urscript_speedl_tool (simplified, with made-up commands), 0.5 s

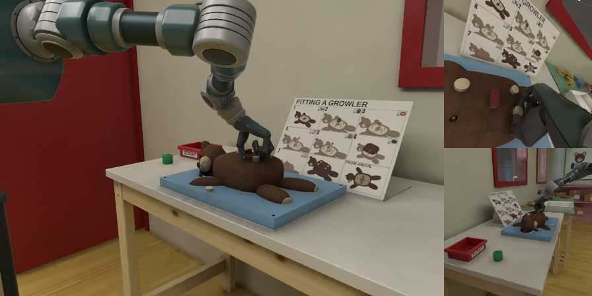R 89 231 927, 0 100 -1, 99 0 16, 6, tips 18 33 106, 19 64 108, 6 43 71, -10 40 62, -21 40 56. Base. Camera 308, 0 20 98, 100 2 0

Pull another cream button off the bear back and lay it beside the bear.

speedl(in_tool([0.000, 0.000, -0.029, 0.00, 0.00, 0.00]), a=5)
rq_move(255)
set_thumb([-0.003, -0.018, 0.012])
set_index([-0.002, 0.014, 0.011])
set_middle([0.000, 0.000, -0.009])
set_ring([0.000, 0.001, -0.008])
set_little([-0.001, 0.002, -0.006])
set_base([0.000, 0.000, 0.000])
